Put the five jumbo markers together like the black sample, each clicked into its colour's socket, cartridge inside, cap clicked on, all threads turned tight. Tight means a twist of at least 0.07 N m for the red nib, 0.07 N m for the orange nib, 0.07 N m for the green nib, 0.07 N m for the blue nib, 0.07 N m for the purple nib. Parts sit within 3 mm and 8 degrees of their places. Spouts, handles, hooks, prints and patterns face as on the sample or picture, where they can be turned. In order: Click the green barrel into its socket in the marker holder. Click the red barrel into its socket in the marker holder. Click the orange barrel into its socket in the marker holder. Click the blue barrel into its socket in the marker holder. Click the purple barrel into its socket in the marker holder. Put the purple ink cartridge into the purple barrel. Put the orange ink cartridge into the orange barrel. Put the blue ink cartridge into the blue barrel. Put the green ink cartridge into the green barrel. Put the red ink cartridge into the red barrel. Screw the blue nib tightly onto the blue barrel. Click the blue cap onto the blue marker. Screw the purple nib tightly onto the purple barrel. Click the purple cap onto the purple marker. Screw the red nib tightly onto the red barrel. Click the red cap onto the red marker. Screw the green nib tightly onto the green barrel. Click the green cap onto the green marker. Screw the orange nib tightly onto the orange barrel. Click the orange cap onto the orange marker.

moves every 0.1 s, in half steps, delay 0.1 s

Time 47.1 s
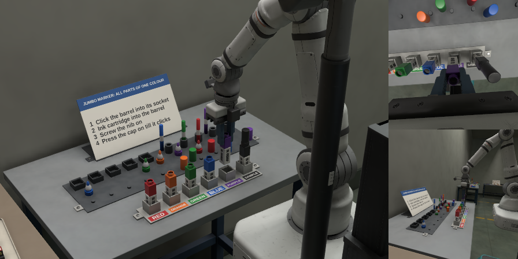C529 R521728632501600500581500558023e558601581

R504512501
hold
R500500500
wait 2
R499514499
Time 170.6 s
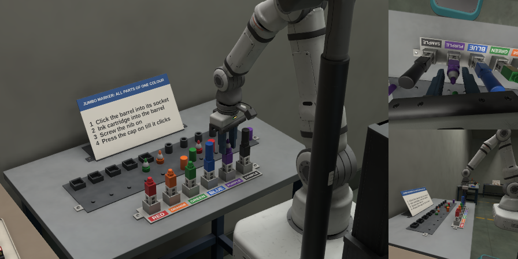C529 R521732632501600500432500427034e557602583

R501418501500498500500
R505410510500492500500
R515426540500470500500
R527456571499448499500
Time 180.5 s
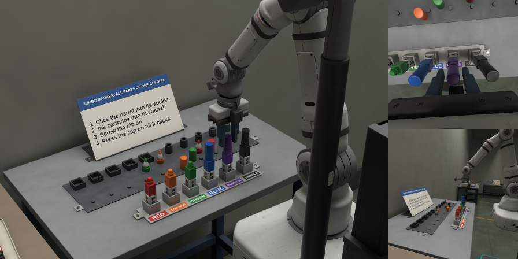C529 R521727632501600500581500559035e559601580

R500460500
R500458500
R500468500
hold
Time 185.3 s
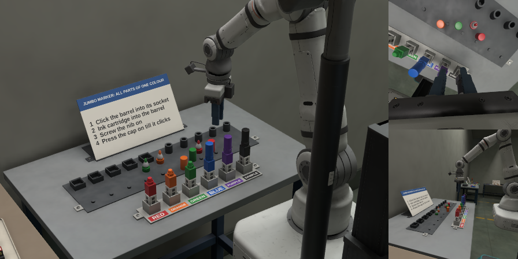C529 R512717648501600499521501598034e554604588

R468542555501424501500
R468544555501424501500
R468548555503424500500
R470556557503424500500
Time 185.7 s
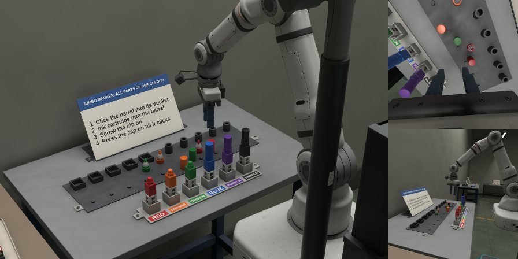C529 R506726659500600499469501595034e547611600

R471562552500426500500
R478562542500442500500
R484556529501460501500
R492542514501478501500
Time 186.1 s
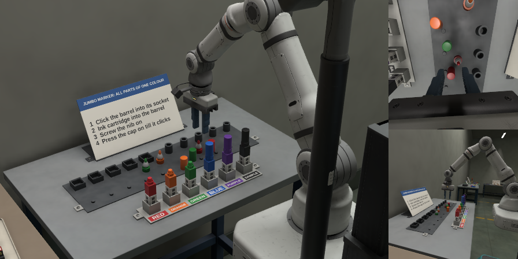C529 R501737668501600499432501574034e541618609

R496528507500490500500
hold
R500504500
R501500499501500501500
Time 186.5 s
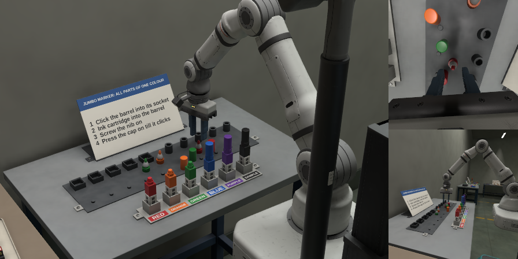C529 R500743670501600499425501566034e538621613

hold
hold
hold
R500516500
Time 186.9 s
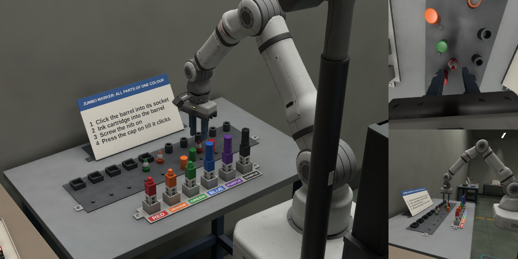C529 R500743670500600500425500566034e539621613

R499534499
R499548499
R500550500
R500542500
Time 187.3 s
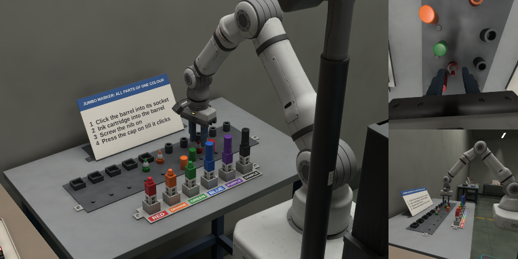C529 R500752670500600500425500566034e536625616

R500530500
R500514500
hold
hold
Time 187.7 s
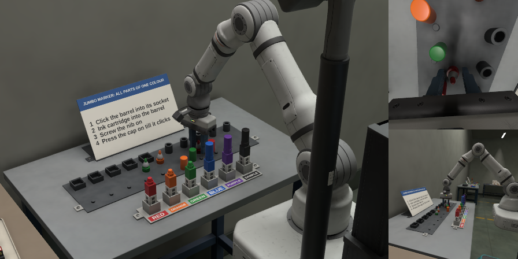C529 R500756670500600500425500566034e535627618

R500500500500500500482
hold
hold
hold
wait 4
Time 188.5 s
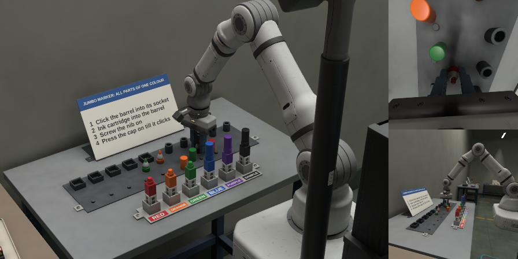C529 R500756670500600500425500566023e535627618

hold
R500500500500500500504
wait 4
R500474497
R497444492500494500500
R489416471500480500500
R478410447500466500500
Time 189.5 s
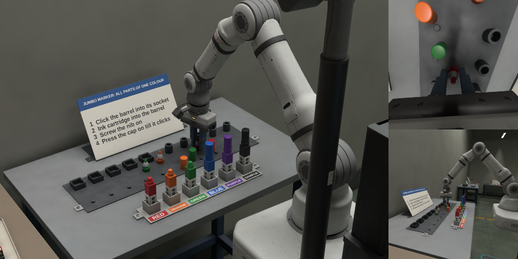C529 R500749669500600500423500564023e537622613

R466416425500452500500
R461430410500442500500
R457444401500434500500
R456454397499430499500
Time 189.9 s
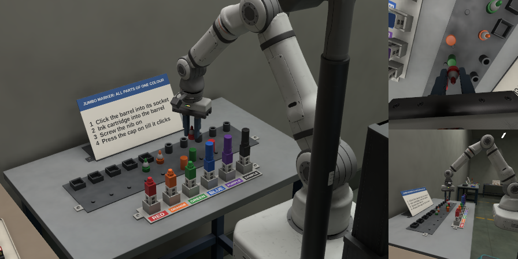C529 R494734656500600500408500539023e539614602

R453462394499428499500
R453466392499428499500
R453468392500428500500
R453468392499428501500
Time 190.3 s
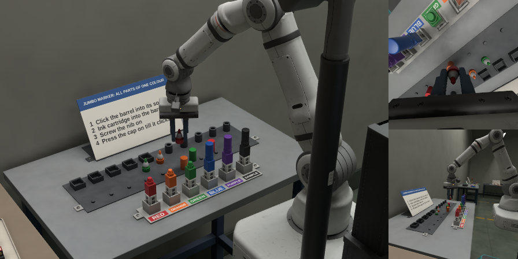C529 R484725632501600501401501485023e540607585

R453472392499428501500
R451478390497428500500
R451488390499426499500
R451496393500428500500
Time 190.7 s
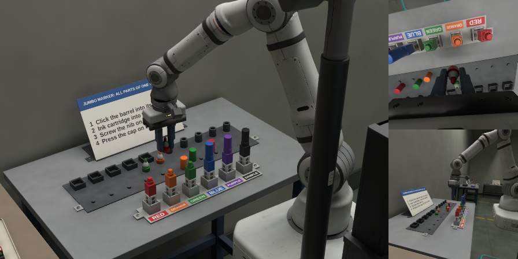C529 R475721613501600501417501444023e540605577

R461512413499440501500
R472526436499458501500
R484532467497478500500
R492528485500490500500
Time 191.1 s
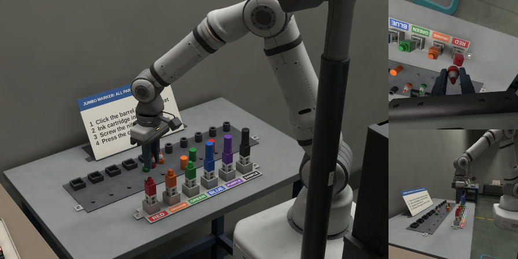C529 R467723595501600501449501414023e535606571

hold
hold
R500500500
hold
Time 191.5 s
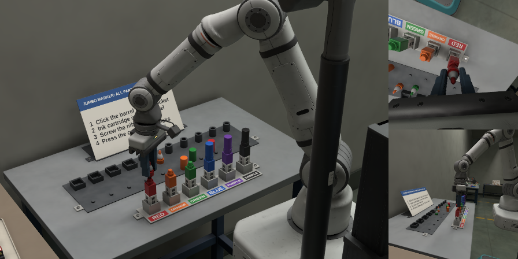C529 R467726594500600501451501413023e534607572

hold
R500510500
R500518500
R500522500
R500520500
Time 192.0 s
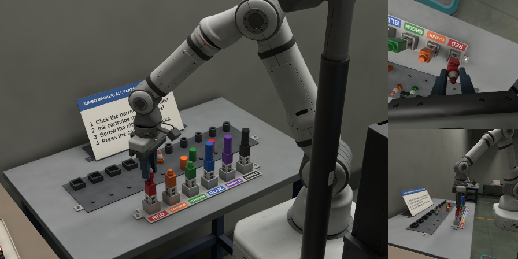C529 R466729594501600501451501413023e532607572

R500514500
R500510500
hold
hold
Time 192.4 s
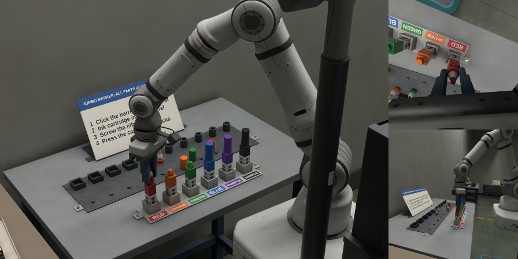C529 R466731594500600500451501413023e531608572

R500504500500546500500
R500504500500594500500
R500504500500620500500
R500504500499622501500
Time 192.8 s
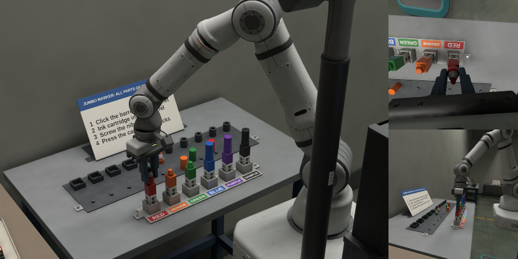C529 R467731594501600501415501447023e531608572

R500504500499622501500
R500504500499624501500
R500504500500624500500
R499504501499624501500
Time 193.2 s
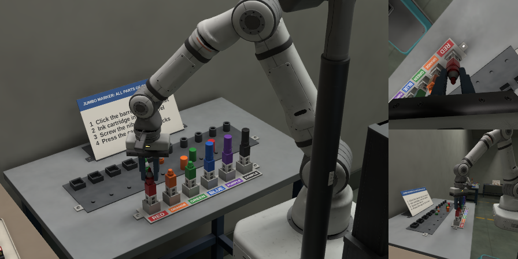C529 R467731594501600501404501528023e531608572

R497504500499622501500
R499504501499622501500
R499504501500624500500
R500504500500624500500
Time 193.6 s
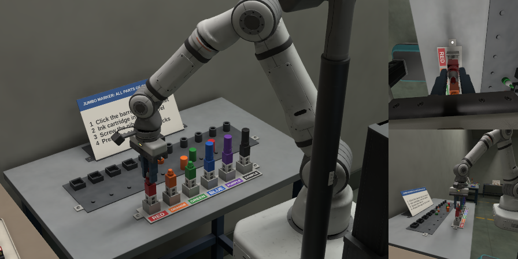C529 R467731594501600500447500585023e531608573

R500504500500624500500
R500504500500624500500
R500504500500624500500
R499504501500622500500
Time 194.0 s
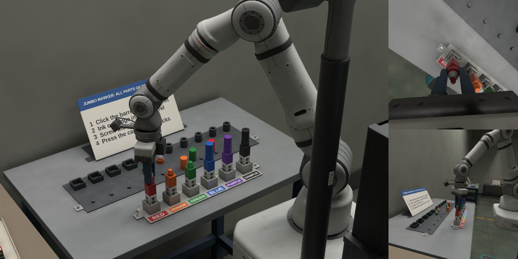C529 R467731594501600500539500592023e531608573

R499504501500622500500
R499504501500624500500
R500504500500624500500
R500504500501624501500
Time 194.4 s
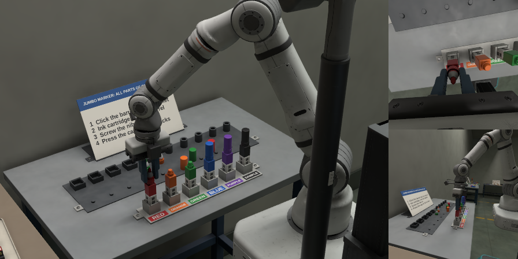C529 R467731594501600500594499533023e531608573

R500504500501622501500
R499504501500622503500
R499504501499624501500
R499504501499624501500
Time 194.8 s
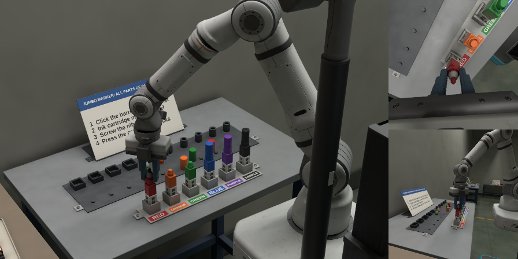C529 R467731594501600500592499461023e531608573

R499504501501624501500
R499504501501622501500
R499504501500624500500
R499504501500616500500
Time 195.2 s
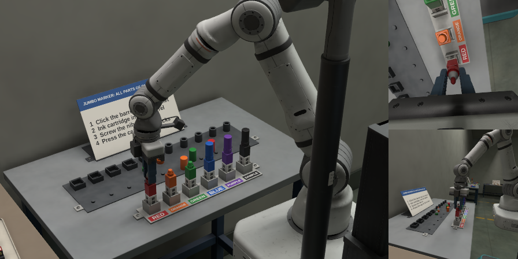C529 R467731594501600500522500403023e531608573

R499504501501576501500
R499504501501532501500
hold
R499502501500502500500
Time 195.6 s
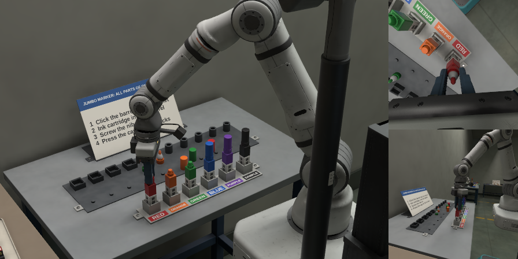C529 R467731594500600500489500401023e531608573

hold
hold
R500500500
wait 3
R500500500500500500510
R500500500500500500507
hold
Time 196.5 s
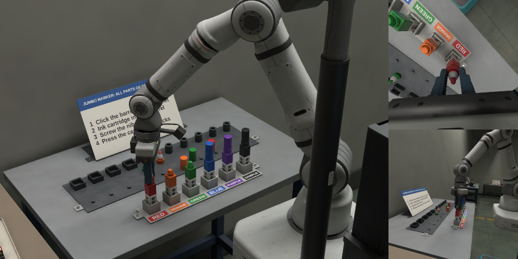C529 R467731594500600500489500401030e531608573

hold
R500500500500482500500
R500500500500436500500
R500500500500394500500
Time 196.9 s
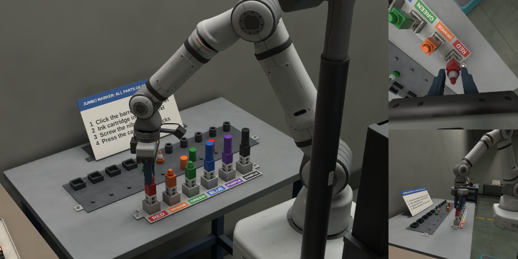C529 R467731594501600500506500400030e531608573

R500498500500374500500
R500498500501370501500
R500500500501370501500
R500500500500370500500
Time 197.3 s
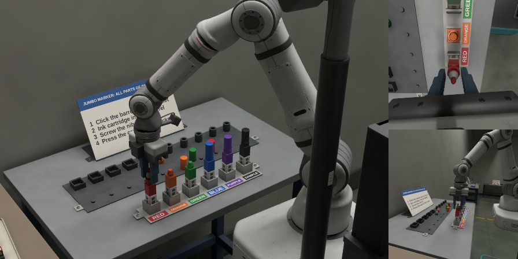C529 R467731594500600500581500441030e531608573

R500500500501370499500
R500500500501370499500
R500500500500370500500
R500500500500370500500
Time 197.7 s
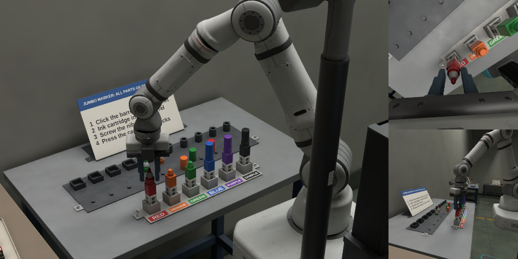C529 R467731594501600501599499515030e531608573

R500500500500370500500
R501500499500370500500
R500498500500370500500
R500500500501370499500
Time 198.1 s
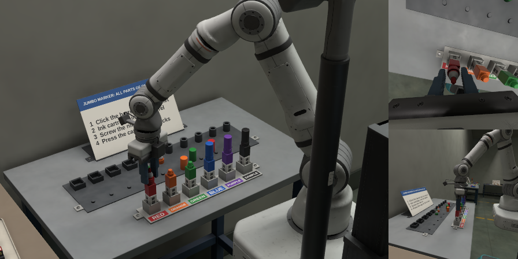C529 R467731594500600500540500592030e531608573

R500500500501370499500
R500500500500370500500
R500500500500372500500
R500500500500372500500
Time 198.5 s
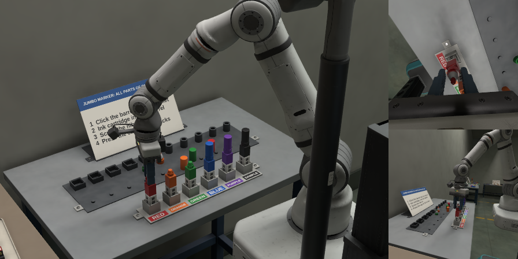C529 R466731594500600500454500589030e531608573

R500500500500370500500
R500498500500370500500
R501498501500370500500
R500500500501370501500
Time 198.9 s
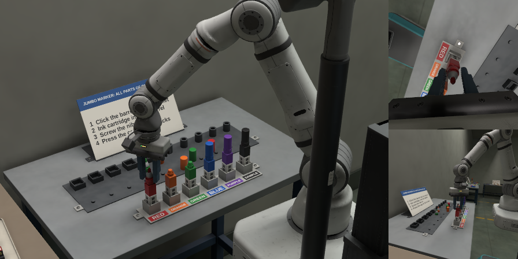C529 R467731594501600500402501519030e531608573

R500500500501370501500
R500500500500388500486
R500500500500434500500
R500500500
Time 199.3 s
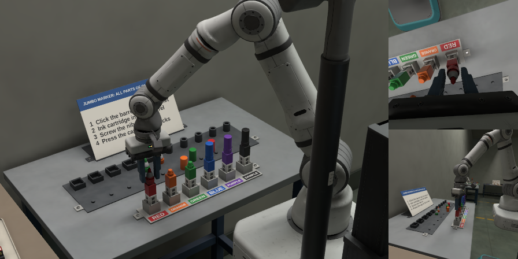C529 R466731594500600500414500449029e531608573

hold
hold
hold
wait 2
R500500500500550500500
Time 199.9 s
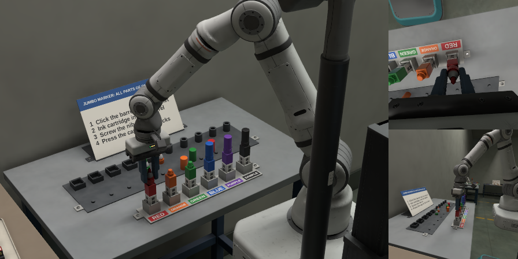C529 R466731594500600500414500448023e531608573

R500500500500600500500
R500500500500628500500
R500502500500628500500
R500502500500630500500
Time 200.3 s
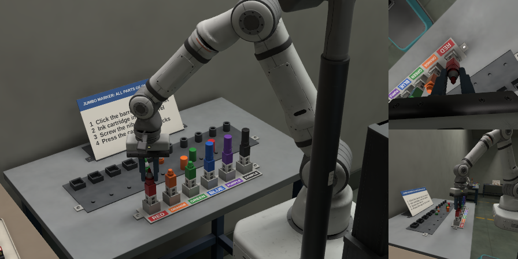C529 R467731594501600501402500522023e531608573

R499502499499630501500
R499502499499630501500
R499502499499630501500
R500502500499630501500
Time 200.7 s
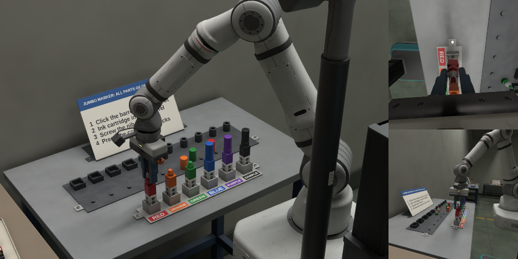C529 R467731594501600501446500584023e531608573

R499502501499630501500
R499502501499630501500
R497502500500630500500
R499502499500630500500
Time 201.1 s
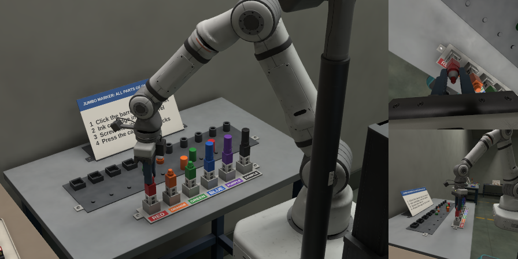C529 R467732594501600500543499590023e531608573

R499502499499630501500
R499502501500632503500
R499502501500632503500
R499502501500630503500
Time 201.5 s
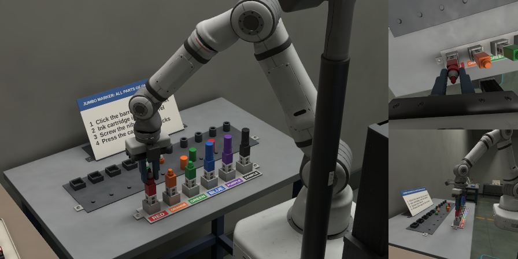C529 R467732594501600500597499522023e531608573

R499502501499630501500
R499502501499630501500
R499502501501630501500
R499502501501630501500
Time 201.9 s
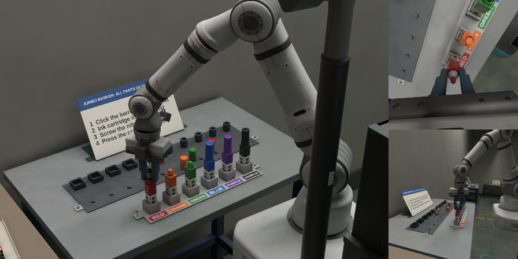C529 R467732594501600500579499438023e530609573

R499502501501630501500
R499502501501630501500
R499502501501622501500
R500502500501580501500
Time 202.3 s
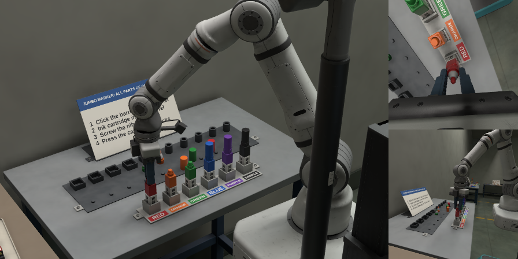C529 R467732594501600500512499401023e530609573

R500500500501534501500
hold
hold
R499500501500500500510
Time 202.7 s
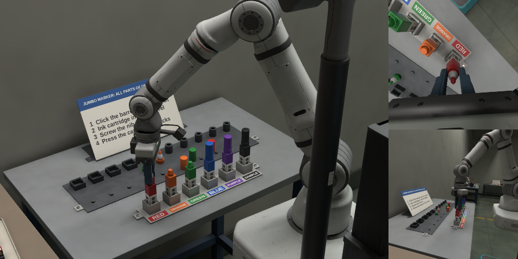C529 R467732594500600500487500401023e531608573

R499500501500500500507
hold
hold
R501500499500492500500
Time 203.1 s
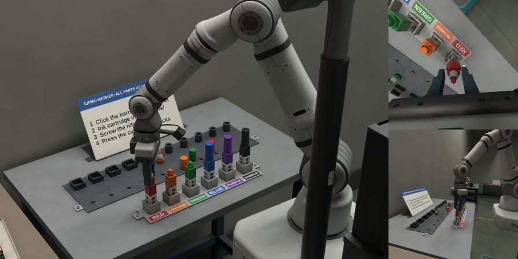C529 R466732594501600500487500401030e531609573

R501500499500450500500
R500498500500404500500
R500498500501376501500
R500498500501370501500
